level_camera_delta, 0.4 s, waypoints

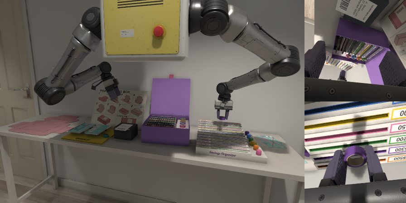R 425 300 1034, 1 100 6, -97 -1 24, 35. L -222 179 1065, 39 92 -1, 3 0 100, 94. Base. Camera 1253, 0 20 98, 100 0 0

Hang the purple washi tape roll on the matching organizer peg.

R627505507501503500494 L500500500 B500500500
